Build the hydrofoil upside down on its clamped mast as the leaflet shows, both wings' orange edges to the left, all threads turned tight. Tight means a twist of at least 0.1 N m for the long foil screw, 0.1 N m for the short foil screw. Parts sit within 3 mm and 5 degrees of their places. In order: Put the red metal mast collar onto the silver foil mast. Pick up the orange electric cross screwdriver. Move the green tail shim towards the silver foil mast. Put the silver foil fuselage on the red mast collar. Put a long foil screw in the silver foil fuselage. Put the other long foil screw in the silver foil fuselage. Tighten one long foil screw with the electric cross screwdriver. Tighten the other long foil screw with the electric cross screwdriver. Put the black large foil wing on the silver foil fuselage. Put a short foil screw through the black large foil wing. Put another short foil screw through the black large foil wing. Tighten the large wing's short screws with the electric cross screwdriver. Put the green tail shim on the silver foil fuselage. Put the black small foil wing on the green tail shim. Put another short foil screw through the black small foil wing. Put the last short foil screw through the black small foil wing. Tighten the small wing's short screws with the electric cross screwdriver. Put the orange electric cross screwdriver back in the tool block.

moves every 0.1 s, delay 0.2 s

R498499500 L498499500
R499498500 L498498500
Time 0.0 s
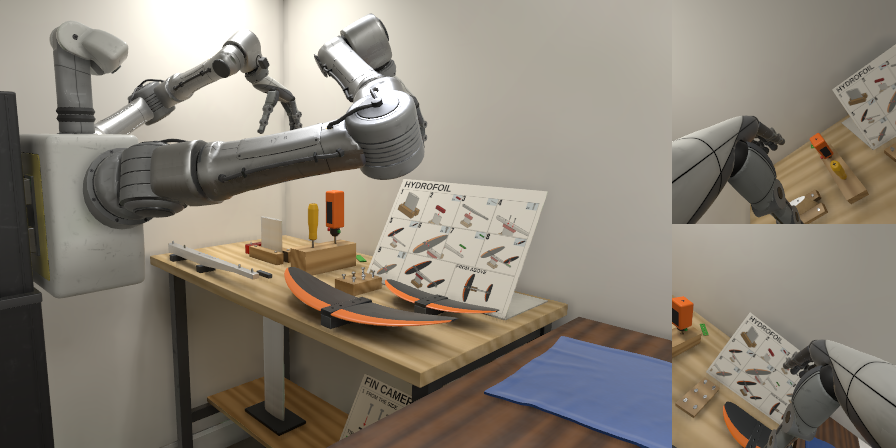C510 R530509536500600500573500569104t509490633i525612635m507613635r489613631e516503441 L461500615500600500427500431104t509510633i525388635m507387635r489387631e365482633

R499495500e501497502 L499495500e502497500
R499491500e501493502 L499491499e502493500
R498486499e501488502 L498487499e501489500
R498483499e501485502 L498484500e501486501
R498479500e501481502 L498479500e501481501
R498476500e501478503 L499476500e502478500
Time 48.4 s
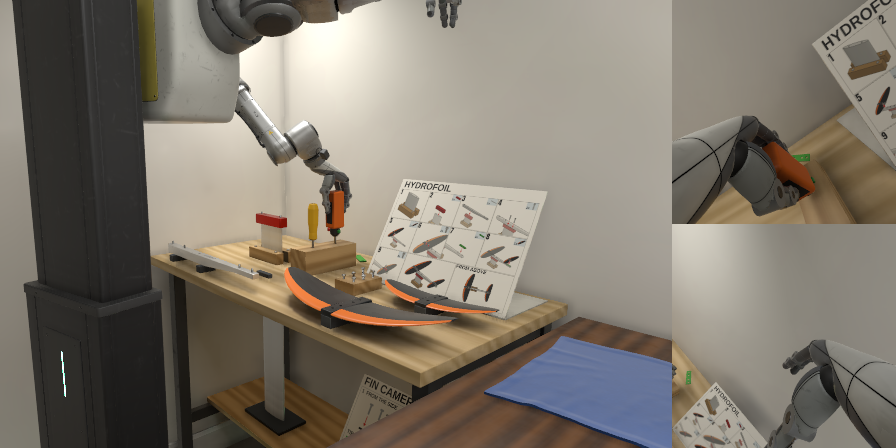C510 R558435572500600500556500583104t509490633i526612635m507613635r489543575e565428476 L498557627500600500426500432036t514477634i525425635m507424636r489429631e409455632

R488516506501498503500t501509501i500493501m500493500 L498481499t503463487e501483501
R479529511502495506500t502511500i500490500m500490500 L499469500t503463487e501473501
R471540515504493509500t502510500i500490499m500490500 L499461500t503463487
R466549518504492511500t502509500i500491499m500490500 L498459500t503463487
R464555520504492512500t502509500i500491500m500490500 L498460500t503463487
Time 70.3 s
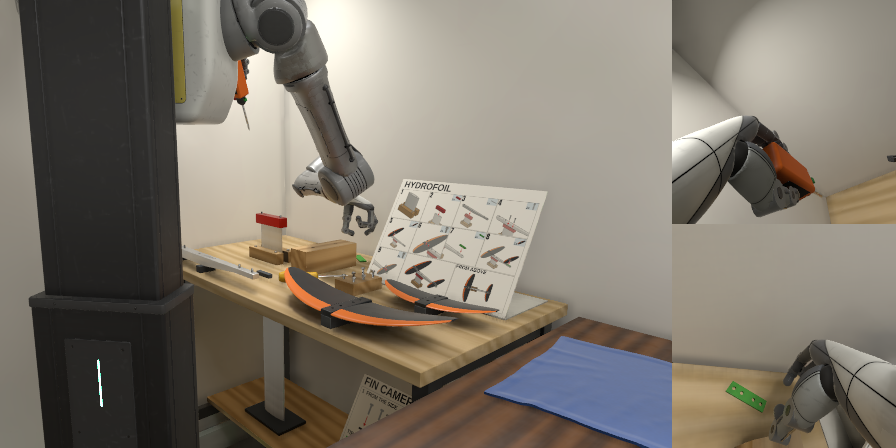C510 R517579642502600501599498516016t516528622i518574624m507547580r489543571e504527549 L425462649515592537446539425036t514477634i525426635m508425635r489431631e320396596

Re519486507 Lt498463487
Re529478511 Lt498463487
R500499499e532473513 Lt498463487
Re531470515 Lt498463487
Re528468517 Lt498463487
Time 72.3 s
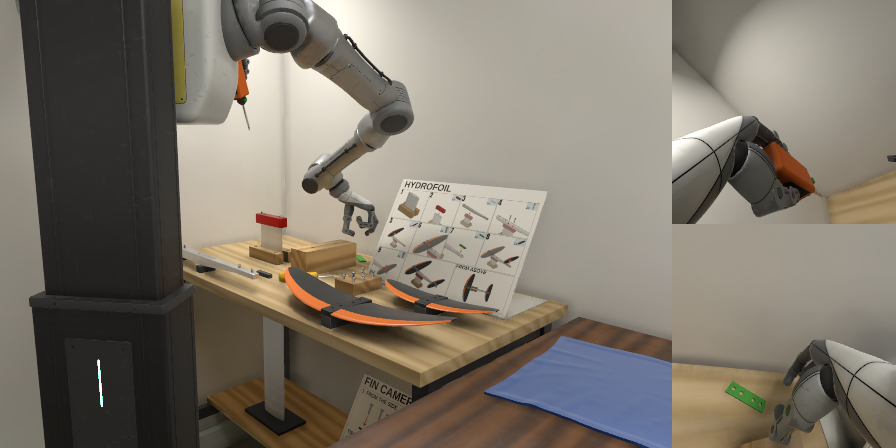C510 R517580642502600500599498516016t516528622i518574624m507547580r489543571e531487569 L425462649515592537446539425036t514477634i525426635m508425635r489431631e320396596

R500535523500496500500e462522515 Lt498463487
R500534517e462522512 Lt498463487
R499527509501498499500e469520507 Lt498463487
R499516501 Lt498463487
Lt498463487
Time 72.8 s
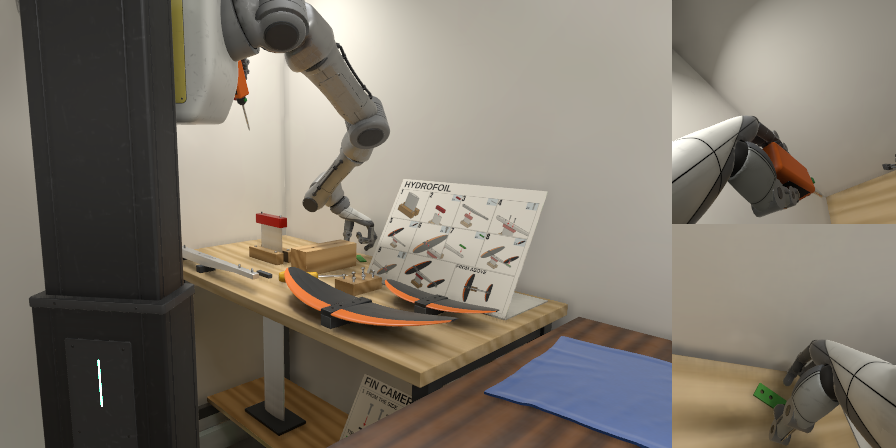C510 R517596652501600499598499521016t516528622i518574624m507547580r489543571e514497575 L425462650515592537446539425036t514477634i525426635m508425635r489431631e320396596

R501500498 Lt498463487
Lt498463487
Lt498463487
Lt499463487
Lt499463487
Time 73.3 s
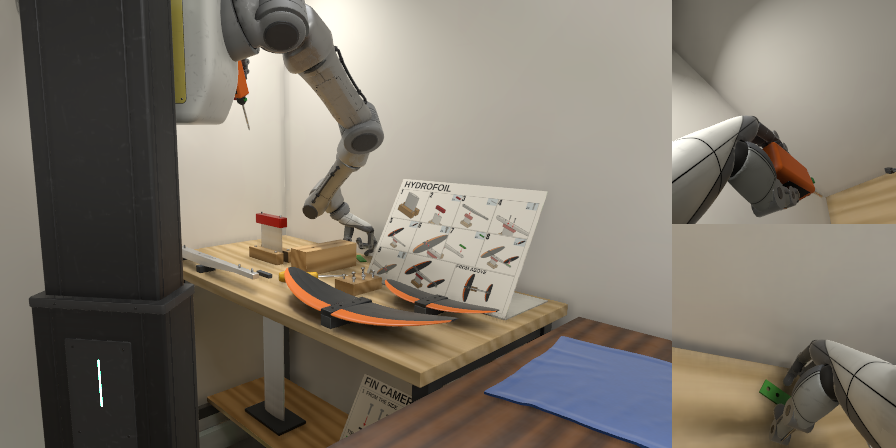C510 R517598652502600500598498521016t516528622i518574624m507547580r489543571e513499574 L425462649515592537446539425036t514477634i525426635m508425635r489431631e320396596

Lt499463488
R499498499 Lt499463488
Lt499463487
Lt499463487
Lt499463487
R499499498 Lt499463487
Lt499463487
R500501498 Lt499463487
R500502498 Lt499463488
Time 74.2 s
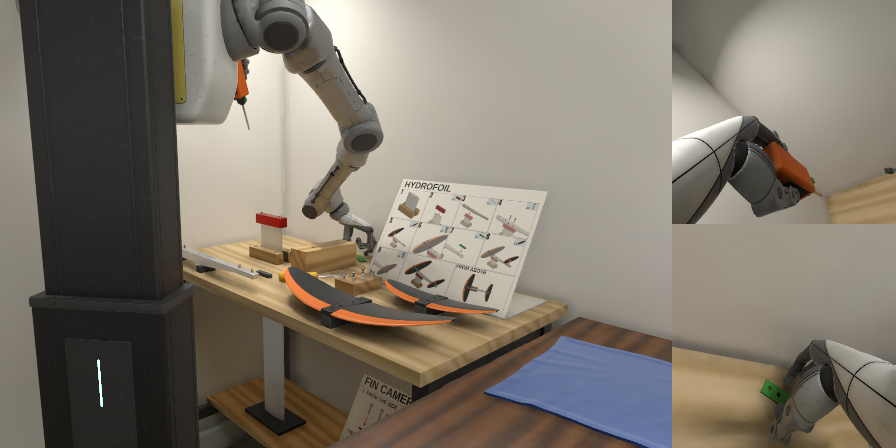C510 R517598652502600500598498521016t516528622i518574624m507547580r489543571e513499574 L425462649515592537446539425036t514477634i525426635m508425635r489431631e320396596

R500503498 Lt499463488
R500503499 Lt499463487
R500503498 Lt499463487
R500498499 Lt499463487
R500498498 Lt499463487
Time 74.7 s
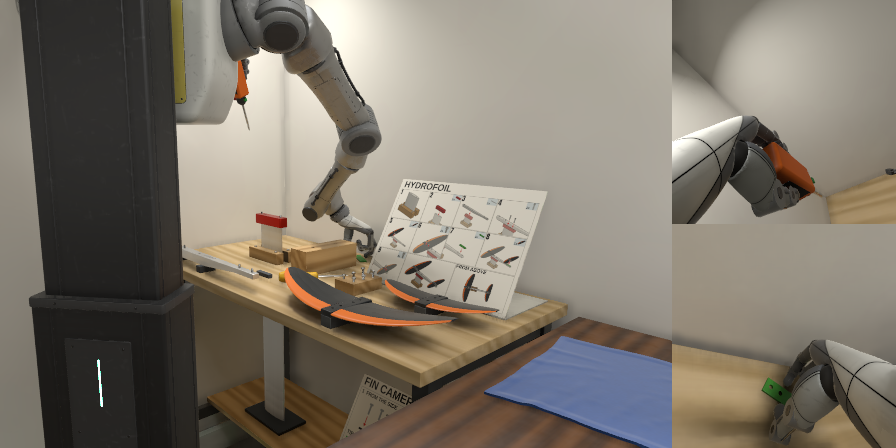C510 R517600653502600500598498521016t516528622i518574623m507547580r489543571e512500574 L425462649515592537446539425036t514477634i525426635m508425635r489431631e320396596

Lt499463487
Lt499463488
Lt499463488
Lt499463487i499518494
R499499499i499499500 Lt499463487
R499499499t501504500i500496500 Lt499463487
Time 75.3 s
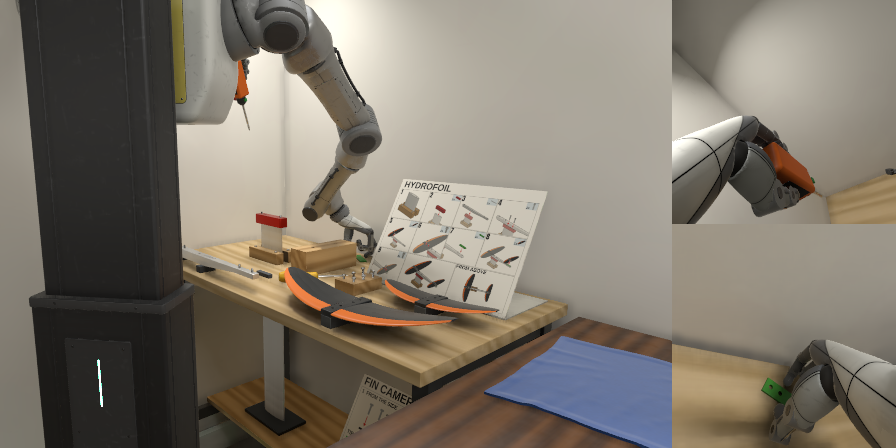C510 R517600652502600500598498521016t516528622i518574624m507547580r489543571e512500574 L425462649515592537446539425036t514477634i525426635m508425635r489431631e320396596

Rt501505500i501495500 Lt499463488
Rt501505500i501495500 Lt499463488
Rt501505500i501495500 Lt499462487m498515494
Rt501505500i500495500 Lt499462487
Rt501505500i500495500 Lt499463488
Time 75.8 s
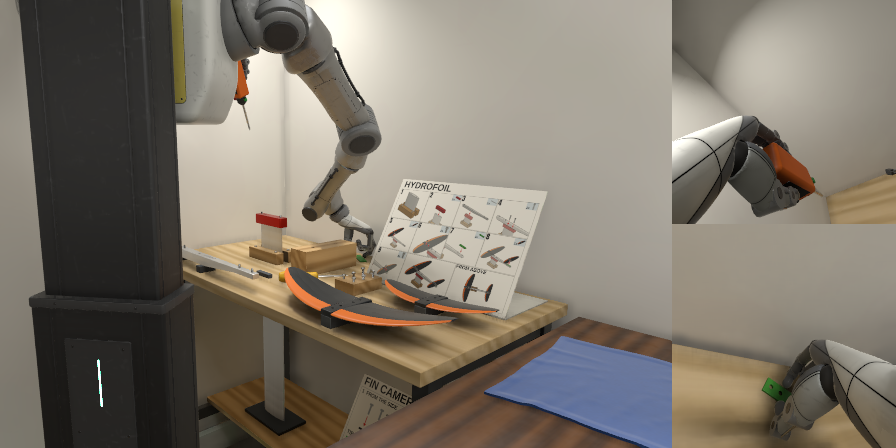C510 R517600652502600500598498521009t517533622i518569624m507547580r489543571e512500574 L425462649515592537446539425036t514478634i526426635m508425635r489431631e320396596

Rt500502499i500498499 Lt499463488
Rt500504498i500496498m500500497r500500498 Lt500462487
Rt500505498i501495497r500500497 Lt500462487
Rt500506498i501495498m500500496r500500497 Lt500463487
Rt500506498m500500497r500500497 Lt500463488
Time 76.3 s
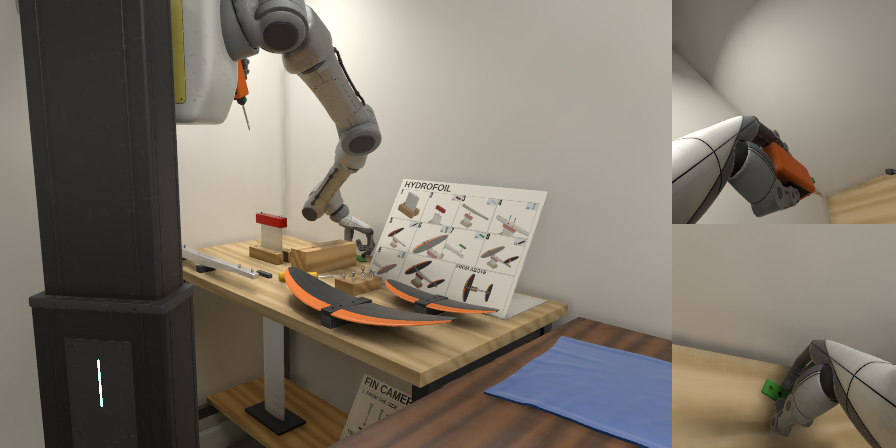C510 R517599653502600500598498521006t517535622i518567624m507547578r489543570e512500574 L425462649515592537446539425036t514478634i526426635m507425635r489431631e320396596

Rt500506498m500500497r500500497 Lt500463488
Rt500506498m500500497r500500497 Lt500462487
Lt500462487
Rt500506498m500500497r500501497 Lt500463487
Lt500463488
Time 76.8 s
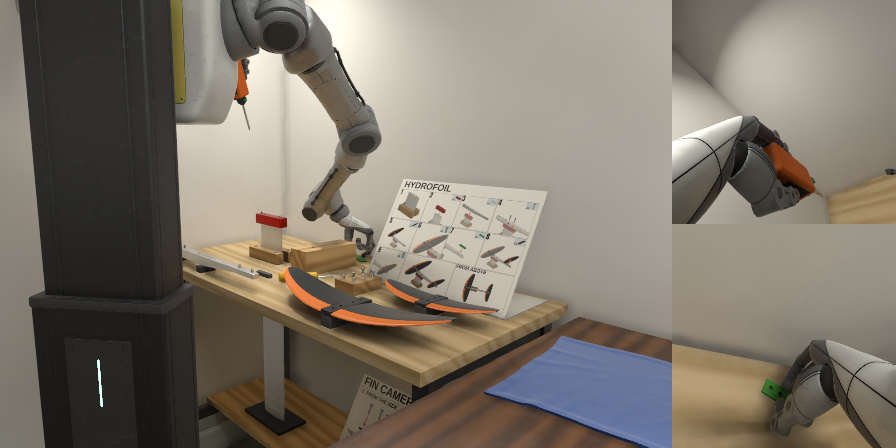C510 R517599652502600500598498521006t517535622i519567623m507547573r489544565e512500574 L425462649515592537446539425036t514478634i526426635m507425635r489431631e320396596

Lt500463487
R500495498t500506499m500501498r500501499 Lt500462487
R500489498 Lt500462487
R500481499 Lt500463488
R499475499 Lt500463488
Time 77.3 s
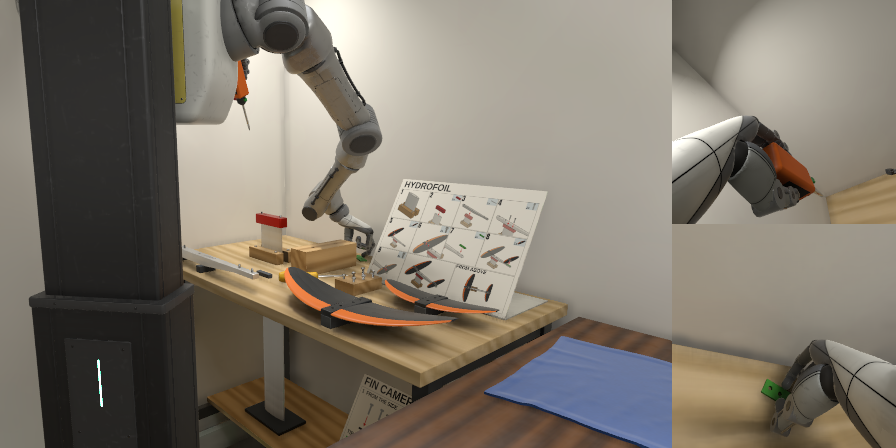C510 R517598652502600500598498521006t517535623i518567624m507548570r489545562e513499574 L425462649515592537446539425036t514478634i526426635m507425635r489431631e320396596

R500467499 Lt500462487
R499459498e519475502 Lt500462487
R491455493500498500500 Lt500463487i497518494
R477458486500495501500 Lt500463488
R464471478499492501500 Lt500462487
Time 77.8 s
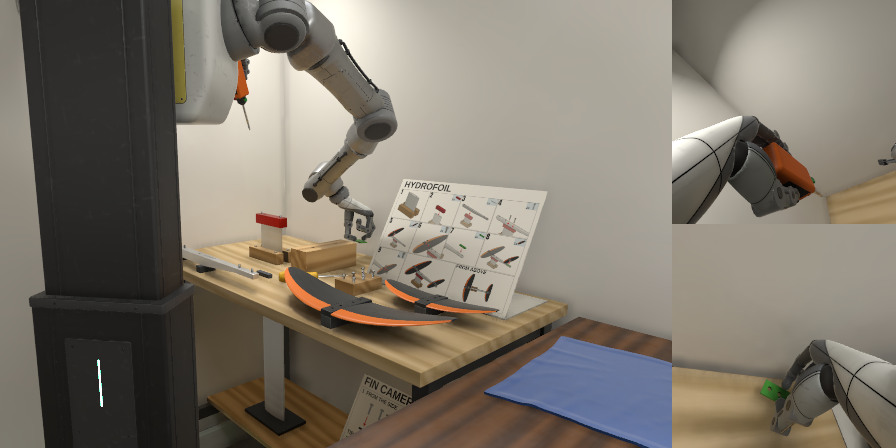C510 R516581652502600501597498522006t517535623i518567624m507548569r489545562e524488574 L425462649515592537446539425036t514478634i525426635m507425635r489431631e320396596

R455486473499490500500e505496498 Lt500462487
R450497470500489500500e499503499 Lt500463487
R448500469500489501500e495506501 Lt500463487
R449500469500489501500e493508501 Lt500463487
R449500469500489501500e490510503 Lt500463487
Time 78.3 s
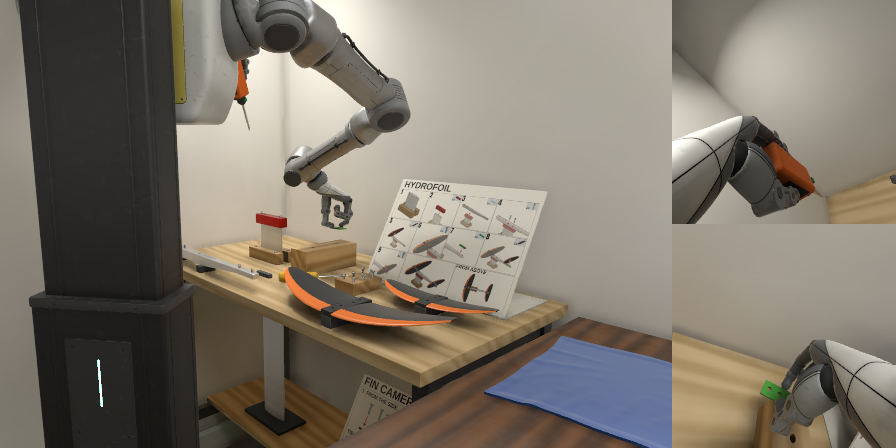C510 R494573639501600502592498538006t517535623i518567624m507548569r489545562e528486572 L425462649515592537446539425036t514478634i525426635m507425635r489431631e320396596

R448500469500489501500e487511504 Lt500463487
R448500469500489501500t500505498e484512505 Lt500463487
R449500469500489500500e482513506 Lt500463487
R449500469500488500500e479514507 Lt500463487
R449500469500488501500e477514507 Lt500463487
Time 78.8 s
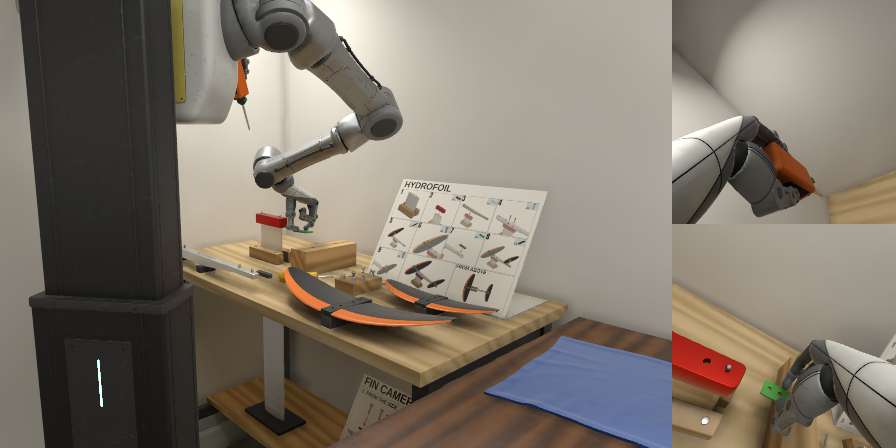C510 R468573623500600504583498555006t517535623i518567624m507548569r489545562e522492573 L425462649515592537446539425036t514478634i525426635m507425635r489431631e320396596

R450500470500489501500t500505498e475514507 Lt500463488
R449500472500489501500t500505498e471514508 Lt500463488
R448499475500489500500t500505498e467514509 Lt500463487
R449502487501488501500t500506498e465510511 Lt500462487
R451508503501487501500t500506498e464505513 Lt500463487
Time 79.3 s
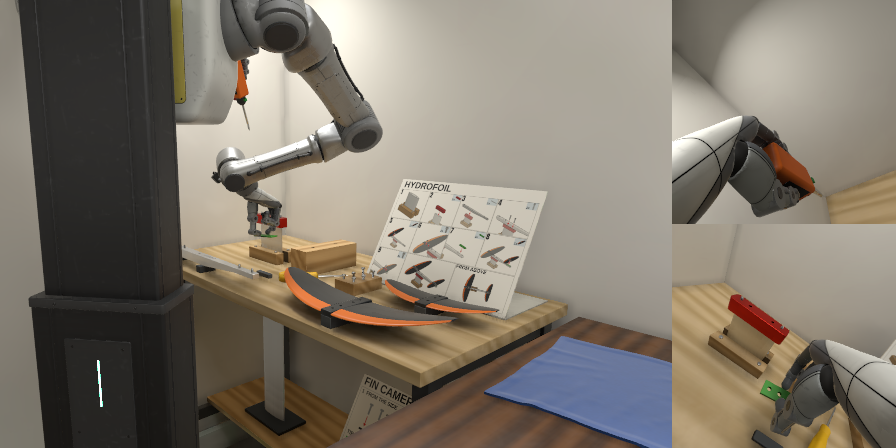C510 R442573609499600504570498571006t517535622i518567624m507548569r489545562e508499577 L425462649515592537446539425036t514478634i525426635m507425635r489431631e320396596

R466520518501487501500t500505498e473502510 Lt500463487
R487534524500488501500t500505498e486502503 Lt500463488
R504540525500490502500t500505498e497504498 Lt500463488
R509537522501491502500t500505498e501504497 Lt500463487
R509529516501493502500t500505498 Lt500462487r500503499
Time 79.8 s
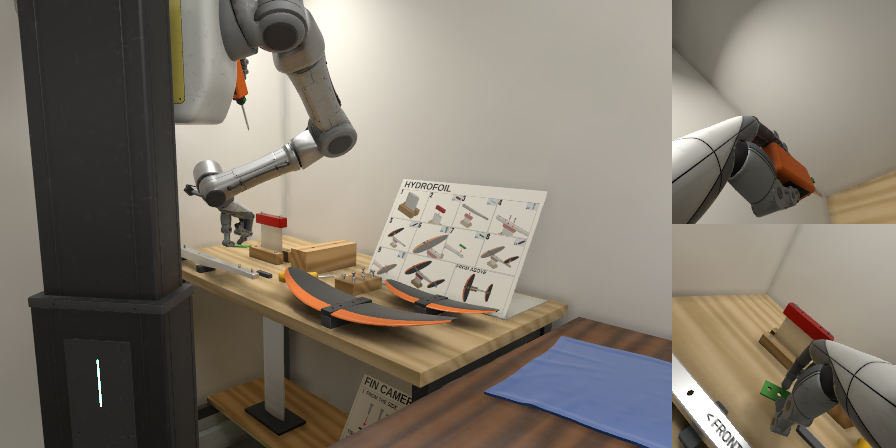C510 R428586617497600504554498584006t517535622i518567624m507548569r489545562e496502580 L424462650515592537446539425036t514478634i525426635m507425635r489431631e320396596

R506521512501495501500t500505498 Lt500463488
R504513507t500505498 Lt500463488
Rt500505498 Lt500463487
Rt500505498 Lt500462487
Rt500506498 Lt500462487
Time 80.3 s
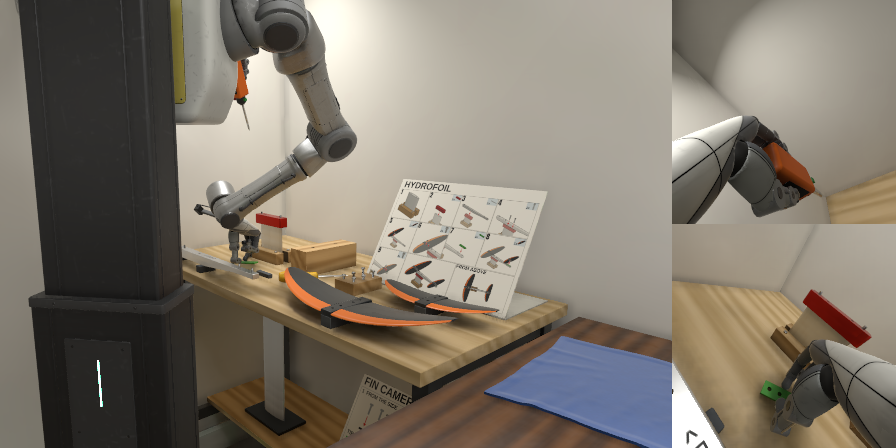C510 R430596622496600504547498588006t517535622i518567624m507548569r489545562e496504579 L425462649515592537446539425036t514478634i525426635m506425635r489431631e320396596

R501499499t500506499 Lt500463487
Rt500505498 Lt500463488
R501499499t500505498 Lt500463488
R502500499500499500500t500505498 Lt500462487
Rt500505498 Lt500462487
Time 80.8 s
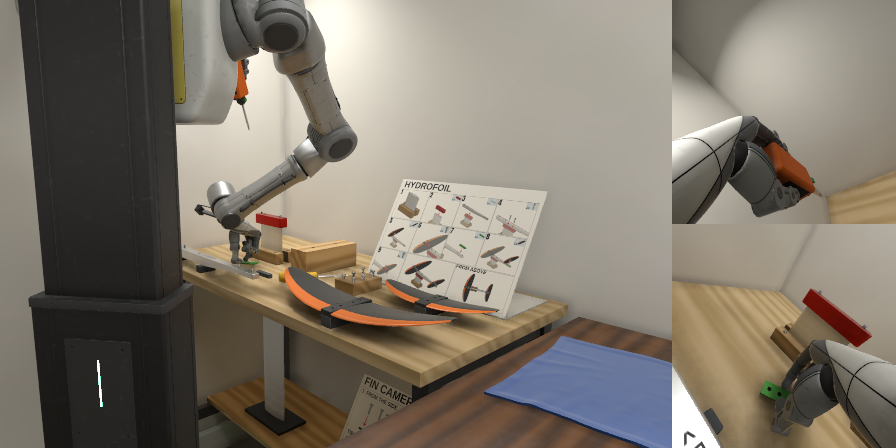C510 R431596622496600504547498588006t517535622i518567624m507548569r489545562e496504579 L425462649515592537446539425036t514478634i525426635m506425635r489431631e320396596

Rt500505498 Lt500463487
Rt500505498 Lt500463488
Rt500505499 Lt500463487
Rt500505499 Lt500462487
R500501499t500505499 Lt500463487
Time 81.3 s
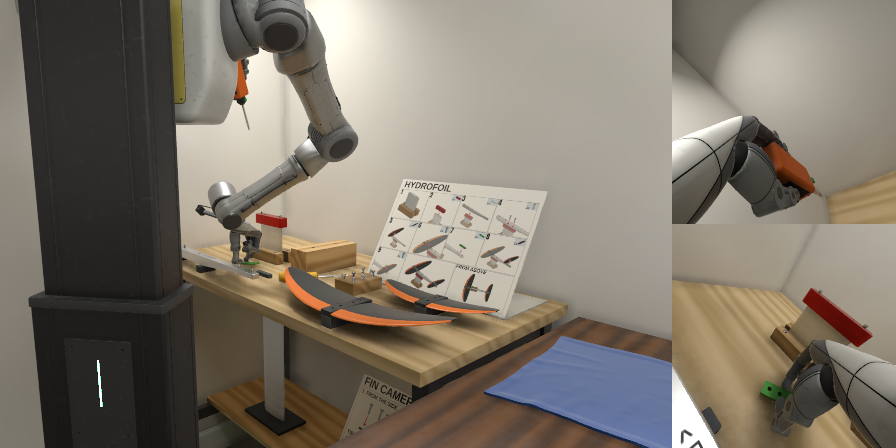C510 R431596622496600504547498588006t517535622i518567624m507548569r489545562e497504578 L425462649515592537446539425036t514478634i525426635m506425635r489431631e320396596

R500503499t500505498 Lt500463487
R500504499t500505498 Lt500463487
R501504499t499505498 Lt500463488m500514495
R500504499t499505498 Lt500463488
R500504499t499505499 Lt500463487
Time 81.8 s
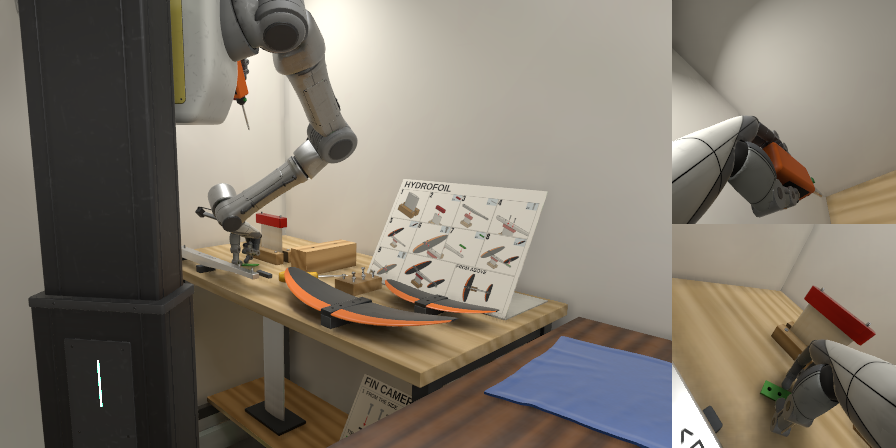C510 R431598623496600504547498588006t517535622i518567624m507548569r489545562e496505578 L425462649515592537446539425036t514478634i525426635m507425635r489431631e320396596

Rt499505499 Lt500463487
Rt499505498 Lt500463487
Rt499506498 Lt500463487
Rt499506498 Lt500463487
Rt499504499i500496499 Lt500463487
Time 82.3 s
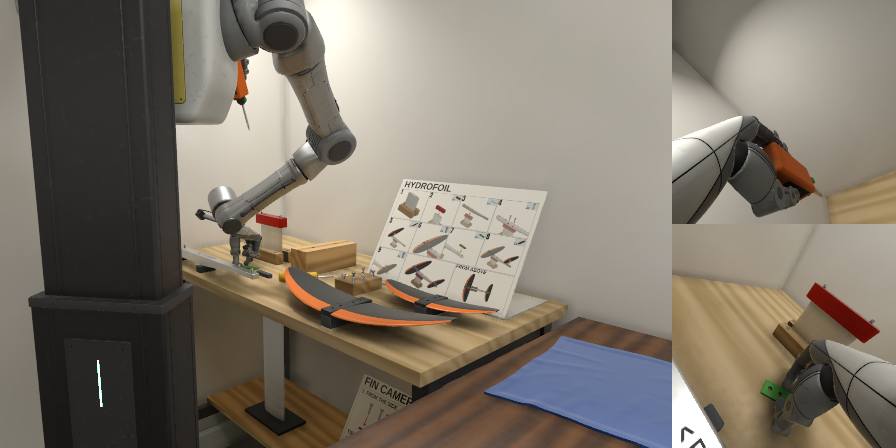C510 R431599623496600504547498588006t517535622i519567624m507548569r489545562e495506578 L425462649515592537446539425036t514478634i525426635m507425635r489431631e320396596

Rt500501500i500499500 Lt500463487
Rt500499500i500501500 Lt500463487
Lt500463487
Rt500498500i500502500 Lt500463487
Rt500496500i500503500m500499503r500499503 Lt500463487
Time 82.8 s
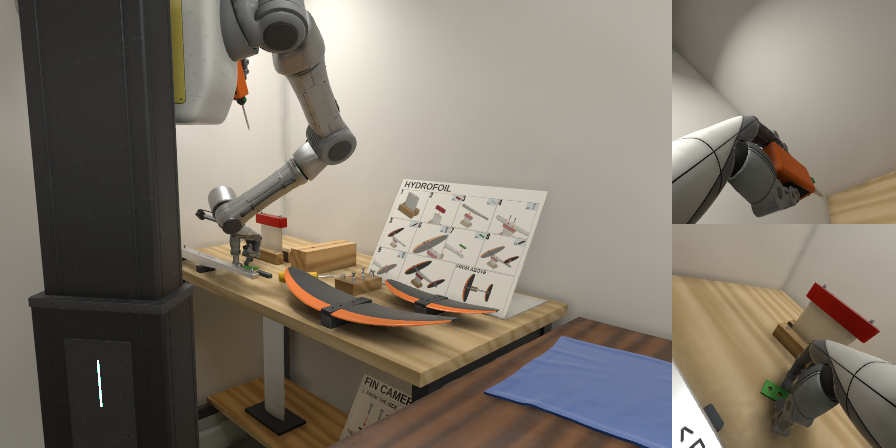C510 R431599623496600504547498588007t517535622i518567624m507548569r489545562e496506578 L425462649515592537446539425036t514477634i525426635m507425635r489431631e320396596

Rt499494500i499506500m500499506r500499505 Lt500463487
Rm500499508r500499506 Lt500463487
Rm500500506r500499505 Lt500463487
Rm500500504r500499504 Lt500463487
R501497499t500499500 Lt500463487
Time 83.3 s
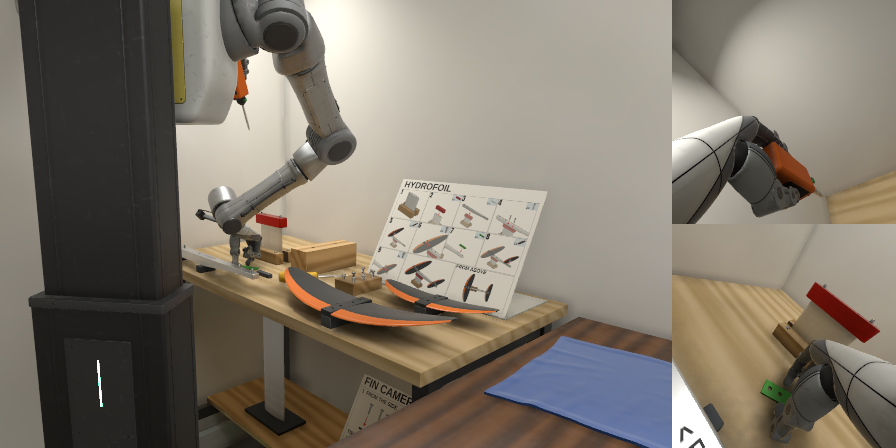C510 R431599623496600504547498588015t516528622i517574624m507547578r489544569e496506577 L425462649515592537446539425036t514477634i525426635m507425635r489431631e320396596

R501488498m500500502e503492505 Lt500463487
R503479497e508487507 Lt500463487
R509472494e516484505 Lt500463487
R515472492e521484502 Lt500463487
R516477491e520486501 Lt500463487
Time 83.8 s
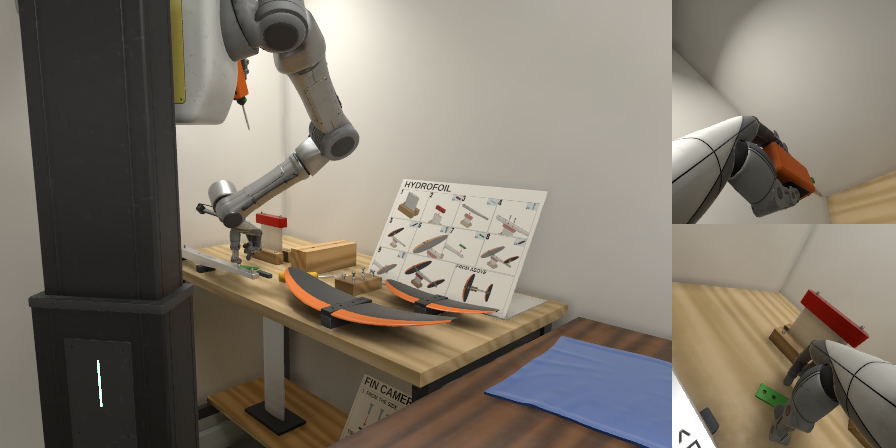C510 R432594622495600505547498588016t516528622i517574624m507547580r489543571e497503579 L425462649515592537446539425036t514477634i525426635m507425635r489431631e320396596

R513485492e515490500 Lt500463487
R507492495 Lt500463487
Lt500463487
R500499499 Lt500463487
Lt500463487
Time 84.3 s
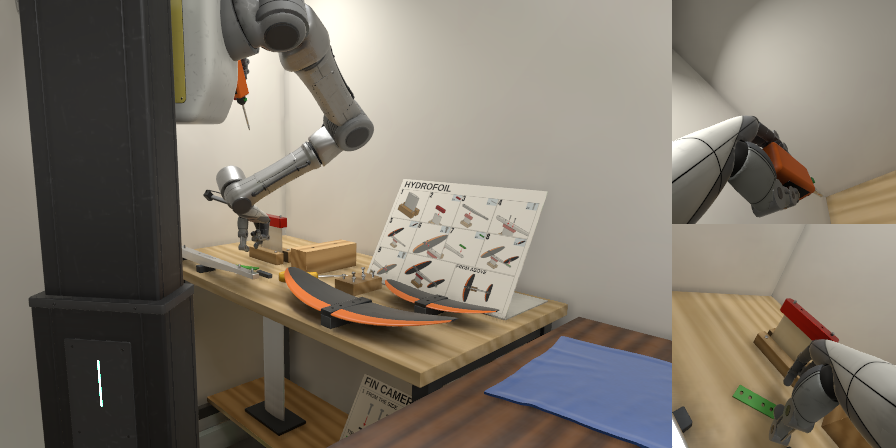C510 R438585619495600505547498588017t516528622i517574624m507547580r489543571e506497579 L425462649515592537446539425036t514477634i525426635m507425635r489431631e320396596

Lt500463487
Lt500463487
R500497499 Lt500463487
R500488499 Lt500463487
R500478499 Lt500463487
R500468499e507483507 Lt500463487
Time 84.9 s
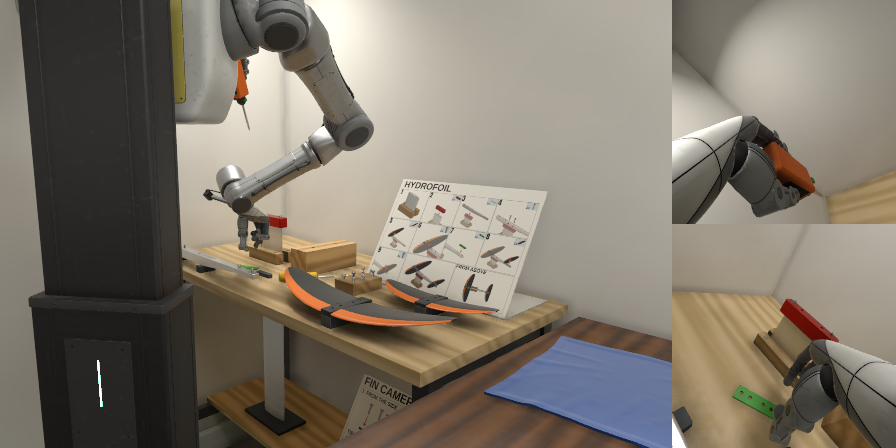C510 R438584619495600504547498588017t516528622i517574624m507547580r489543571e507496579 L425462649515592537446539425036t514477634i525426635m507425635r489431631e320396596

R500464499e507479509 Lt500463487
R501468499e506482507 Lt500463487
R500477499e504487505 Lt500463487
R500488499 Lt500463487
R500495499 Lt500463487
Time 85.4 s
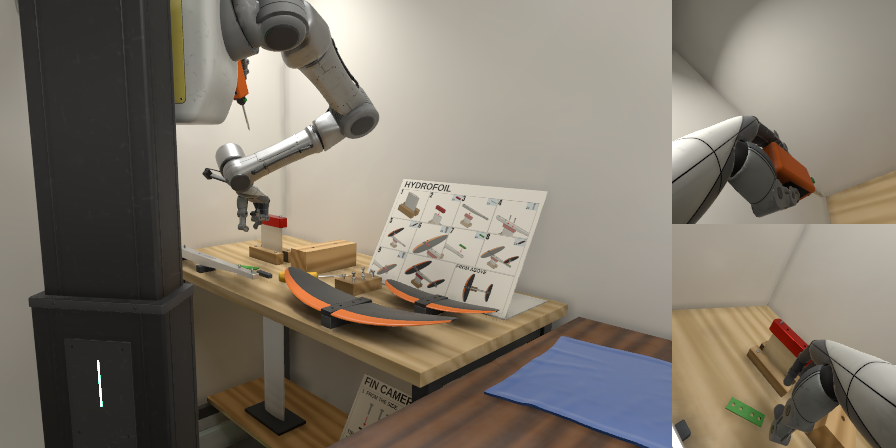C510 R438569619495600505547498588017t516528622i517574624m507547580r489543571e510488582 L425462649515592537446539425036t514477634i525426635m507425635r489431631e320396596

Lt500463487
Lt500463487
Lt500463487 B499501500
Lt500463487r500502500 B492507500
Lt500463487 B480517500
Lt500463487 B468526499
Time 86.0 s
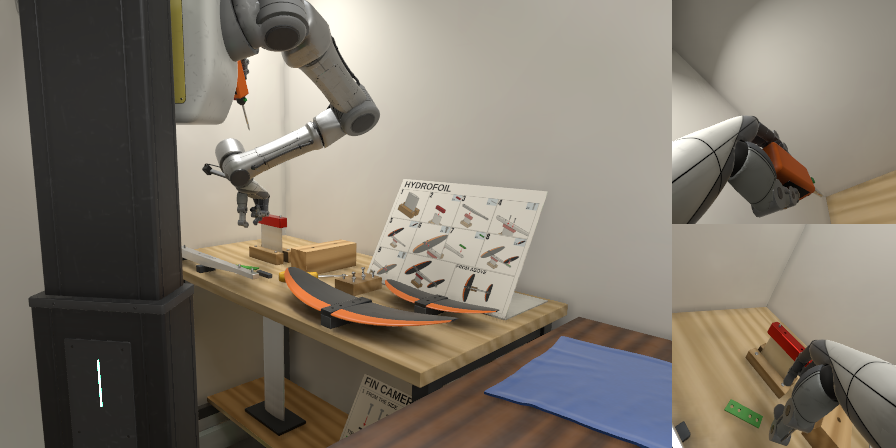C510 R437568619495600504547498588017t516528622i517574624m507547580r489543571e509488582 L425462649515592536446538425036t514477634i525426635m507425635r489431631e319396595

Lt500463488m499515494r500504499 B463531499
Lt500463488 B464530500
Lt500463487r501503499 B473524500
Lt500463487r501501500 B485513500
Lt500463487
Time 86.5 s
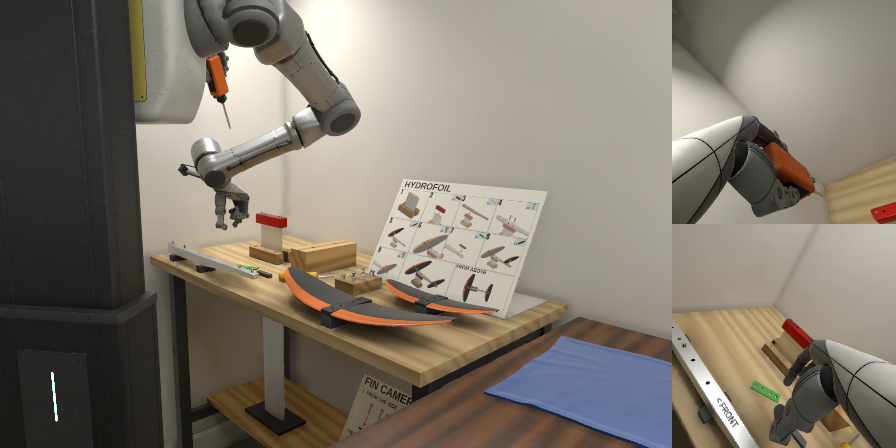C510 R421567604496600505547498588017t516528622i517574624m507547580r489543571e493488568 L407461633515592537446539425036t514477634i525426635m507425635r488432631e303396581

Lt500463487
Lt500463487
Lt500463487
Lt500463487
Lt500463487
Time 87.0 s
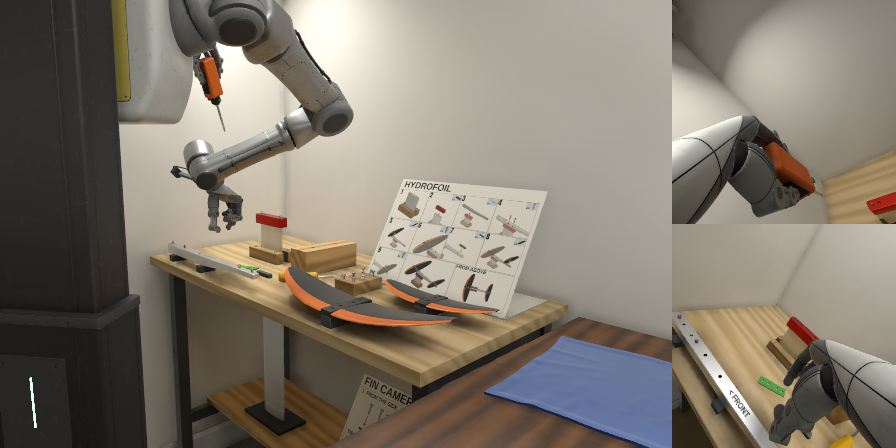C510 R421569604495600504547499588017t516528622i517574624m507547580r489543571e493488567 L409463635515592536446538425036t514477634i525426635m507425635r489431631e302396581

Lt500463487
Lt500463487
Lt500463487
Lt500463487
Ri500501501 Lt500463487
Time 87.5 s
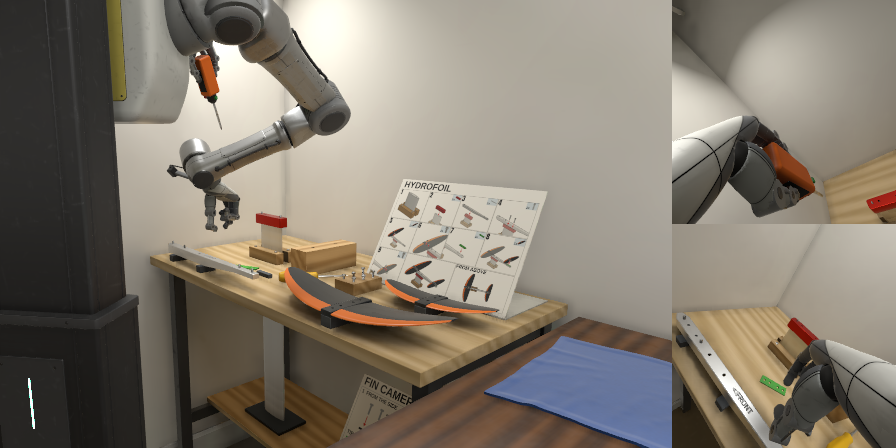C510 R420568603496600504547498588017t516528622i517574624m507547580r489543571e492488567 L407462634515592536446539425036t514477634i525426635m507425635r489431631e302397580

Rt499495505i500507507m499501506r500499503 Lt500463487
Rt496483511i502521512m498510531r500499520 Lt500463487
Rt494470511i503530510m499539550r498522550 Lt500463487
Rt495471505i507527503m500555542r497559554 Lt500463488
Rm502547520r499561534 Lt500463488
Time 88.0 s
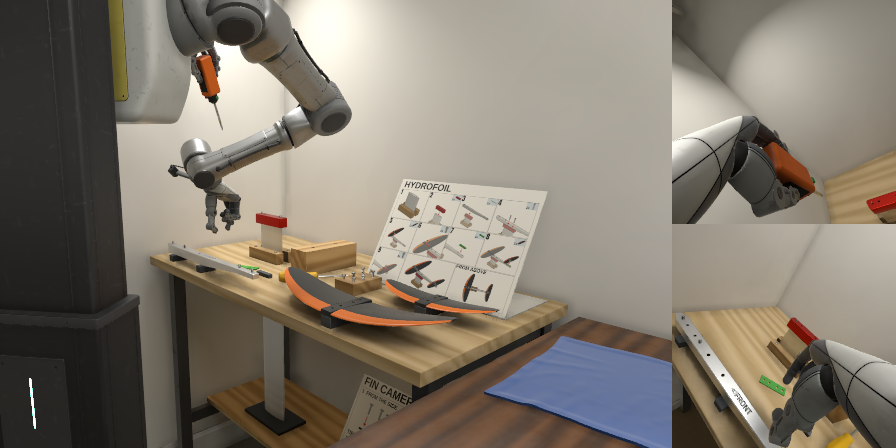C510 R420568603496600504547498588029t514521629i517585632m506548593r489541578e492488567 L407462633515592537446539425036t514477634i525426635m507425635r489431631e302396580

Rt499491498i504505499m501525503r502541508 Lt500463487
Rm501514500r502519499 Lt500463487
Rm500508500r501510499 Lt500463488
R497500501500502500500t500503500i500498500m500494500r500497499 Lt500463488
R490501505499507499500t501507500i500494500m500487500r500490500 Lt500463488
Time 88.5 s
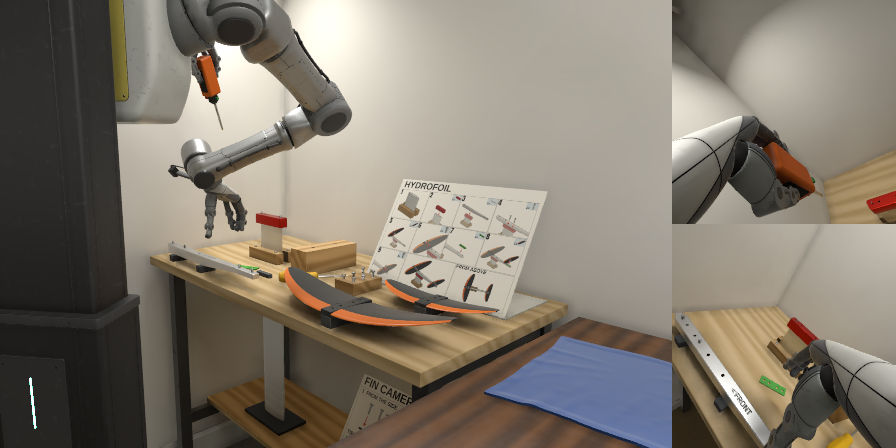C510 R420568603495600504547498588103t509491633i525612635m506608635r488608632e492488567 L407462633515592536446539425036t514477634i525426635m507425635r489431631e302396580

R481503510498513498500t501509500i500491500m500488500r500489500 Lt500463488
R473504514498517498500t502509500i500491500m500491500r500490500 Lt500463488
R470504514498518498500t502510500i500491500m500491500r500490500e452513509 Lt500463488
R475503511498516498500t502510500i500490500m500490500r500490500e458509507 Lt500463488
R483501507498511498500t502511500i500490500m500489500r500490500 Lt500463488
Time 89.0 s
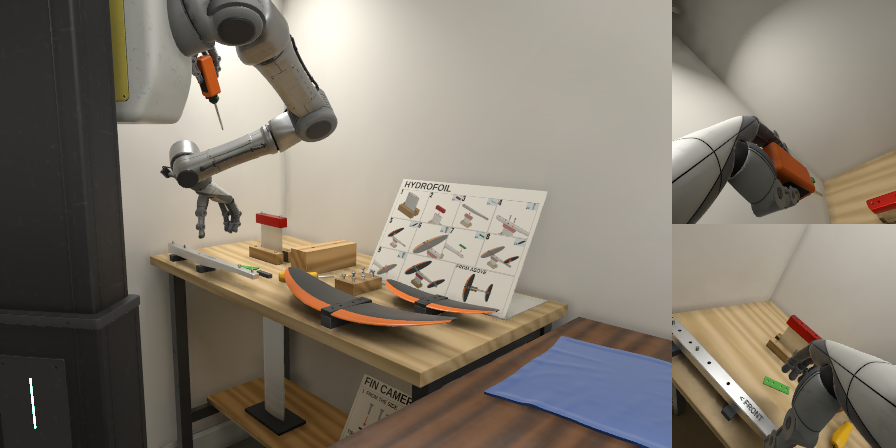C510 R412570608498600502563500578080t511502634i525600635m506596635r489597631e477494570 L407462633515592536446538425036t514477634i525426635m507425635r489431631e302396580

R493500503499505499500t502511500i500489500m500495500r500495500 Lt500463488
Rt501505500i500495500m500495500r500495500 Lt500463488
Rt501504500i500495500r500496500 Lt500463488
Rt500503500i500496500r500497500 Lt500463488r500502499
Rt500502500i500499500 Lt500463488
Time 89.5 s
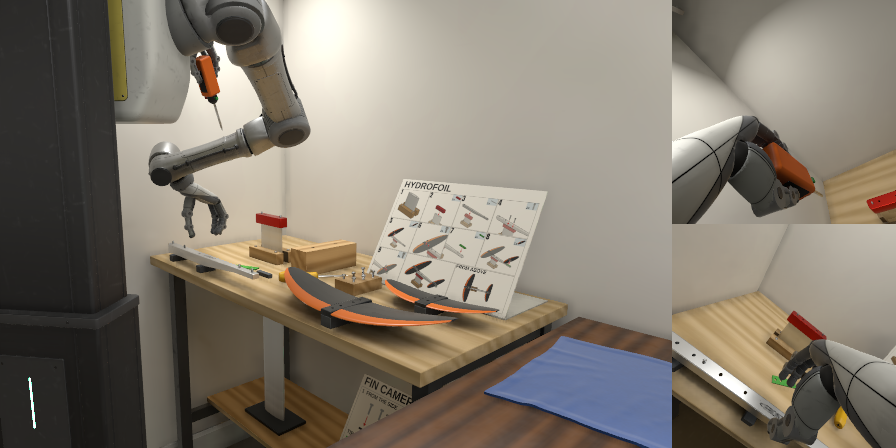C510 R406571611500600499572500569053t513516633i525586635m506584635r489585631e469495571 L407462633515592537446539425036t514477634i525426635m507425635r489431631e302396580

Rt500506500i500497500m500498500 Lt500463488
R499503501t500501500i500499500m500500501 Lt500463488r500503499
R497513506t500502500i500498500m500499500 Lt500463488
R495525511t500499500m500501500 Lt500463488
R493535513e479513495 Lt500463488
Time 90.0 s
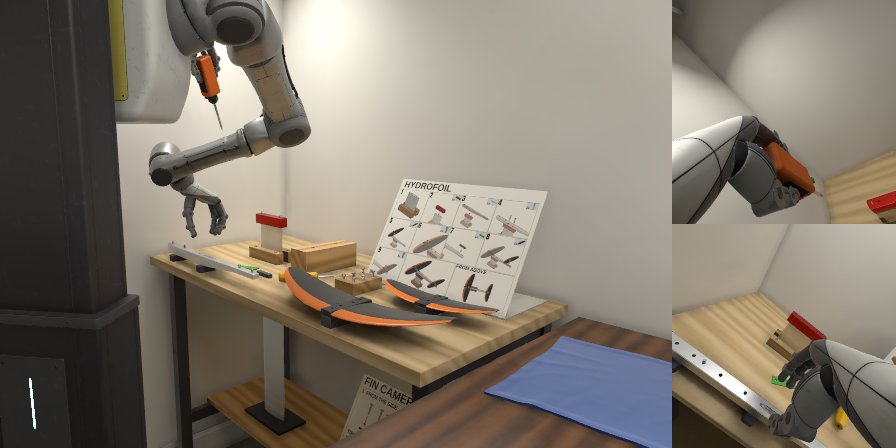C510 R405572611500600500572500569046t514520634i525582635m506582636r489583631e467496570 L407462633515592537446539425036t514477634i525426635m507425635r488432631e302396580

R494538510e478515494 Lt500463488
R496533506e483514493 Lt500463488
R499523501e489511494 Lt500463488
R501511499 Lt500463488
Lt500463488
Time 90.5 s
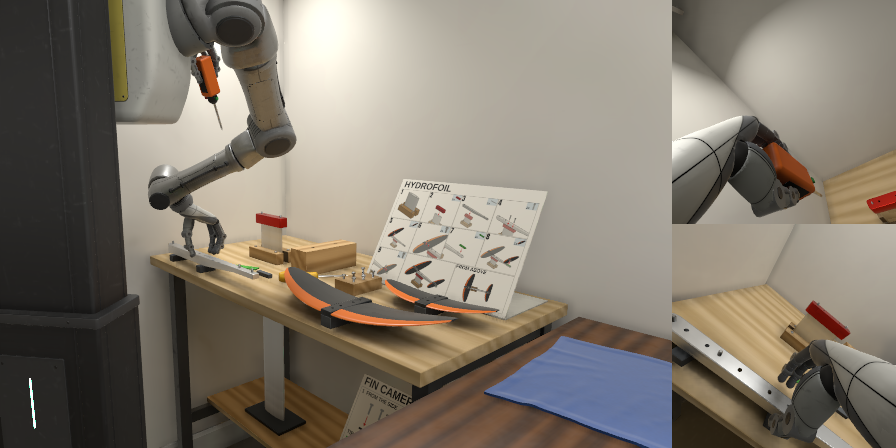C510 R402589617501600499572500569046t514520634i525582635m506582635r489583631e458503567 L407462634515592536446539425036t514478634i525426635m507425635r488432631e302396580

Lt500463488
Lt500463488
Rt500502501i500497500m500497500r500497500 Lt500463488
Rt501504501i500495500m500495500r500495500 Lt500463488
Ri500495500m500495500r500495500 Lt500463488
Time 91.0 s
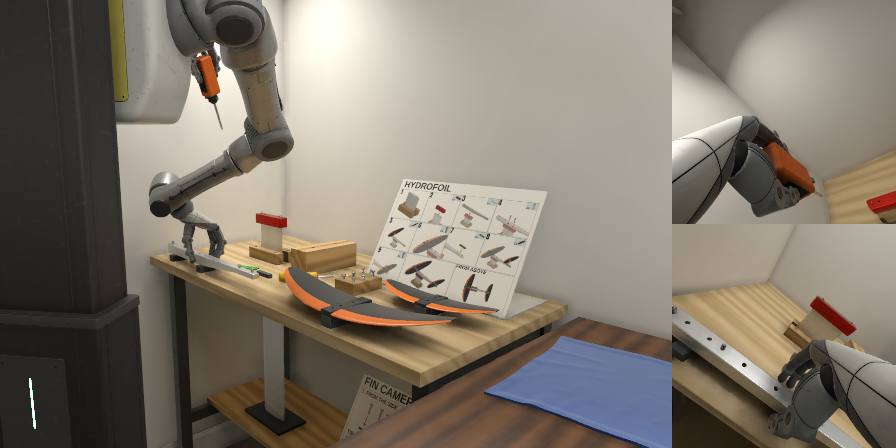C510 R403591617500600500572500569045t514520634i525581635m506582635r489582631e458503567 L407462633515592536446539425036t514478634i525426635m507425635r488432631e302396580

Rt501505500i500495500m500495500r500495500 Lt500463488
Rt501505500i500495500m500495500r500495500 Lt500463488
Rt501505500i500495500m500495500r500495500 Lt500463488
Rt501505500i500495500m500495500r500495500 Lt500463488
Rt501505500i500495500m500495500r500495500 Lt500463488
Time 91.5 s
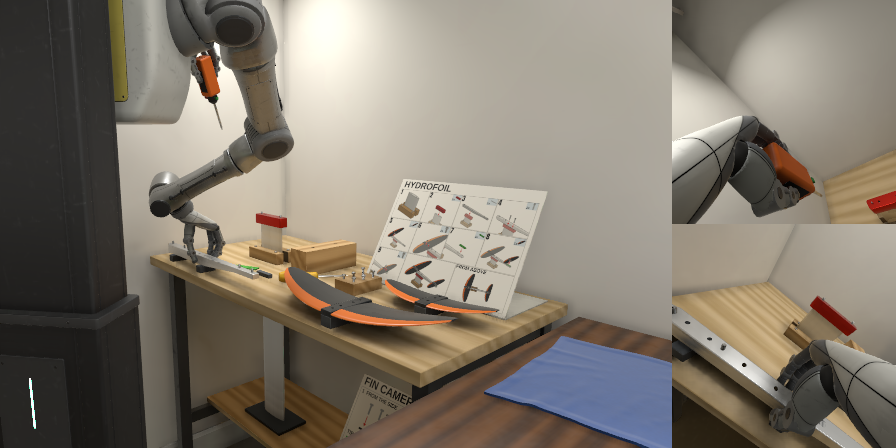C510 R403591617500600500572500569029t515528634i525572635m506573635r489574631e458503567 L407462633515592536446539425036t514478634i525426635m507425635r488432631e302396580

Rt501505500i500495500m500495500r500495500 Lt500463488
Rt500500499i500499500m500495500r500495500 Lt500463488
Rt501511497i499494498m500497499r500495500 Lt500463488
Rt503524492i499488496m500495497r500497499 Lt500463488r501502499
Rt504536486i498482493m500492495r500495498 Lt500463488
Rt504535486m500491496r500494498 Lt500462488
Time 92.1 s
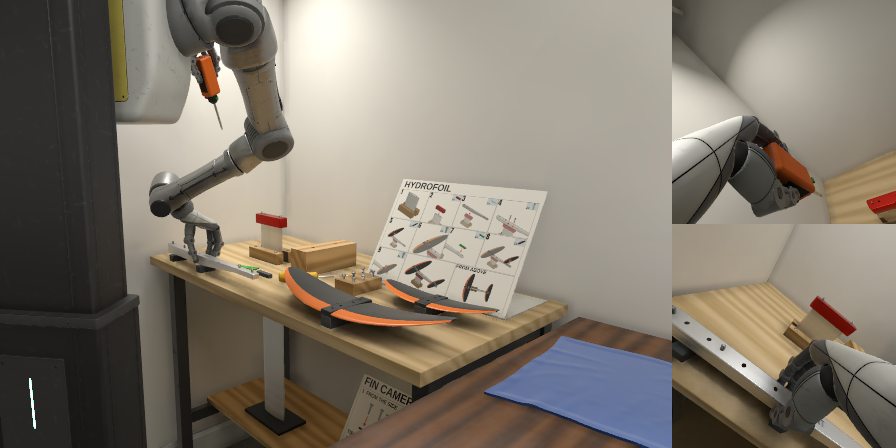C510 R403591617500600500572500569021t515531634i525568635m507568635r489567632e458503567 L407462633515592536446539425036t514478634i525426635m507425635r489432631e302396580

Rt504534486i498482493r500494498 Lt500463488
Rt504534486 Lt500462488
Rt504533486 Lt500462488
Rt504533486i497482493 Lt500462488
Rt504533486 Lt500462488
R500496499t504533487 Lt500462487
R500488499t504533487 Lt500462487
R501481499t504533487 Lt500462487
R501478499t504533487 Lt500462487
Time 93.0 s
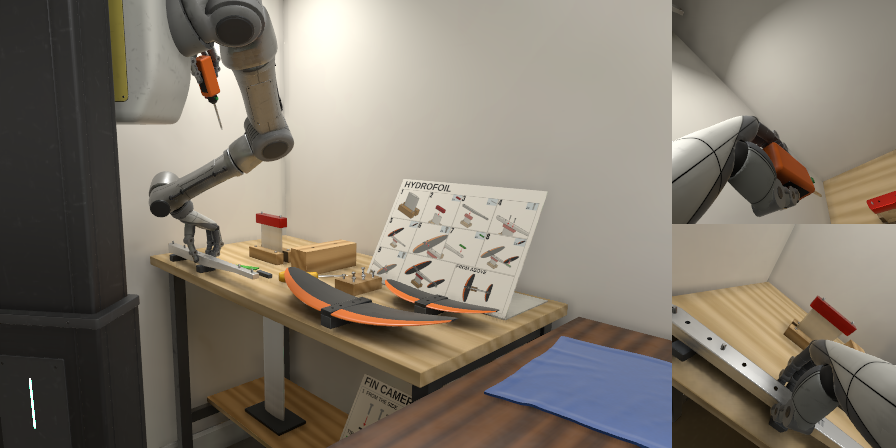C510 R402590617500600500572500569020t515532634i525568635m507568635r489567632e459503567 L407462634515592536446539425036t514478634i525426635m507425635r489432631e302397580

R500480498t504533487 Lt500462487
R501486498t503533487 Lt501462487
Rt503533487 Lt501462487
Rt503533487 Lt501462487
Rt503533487 Lt501462487
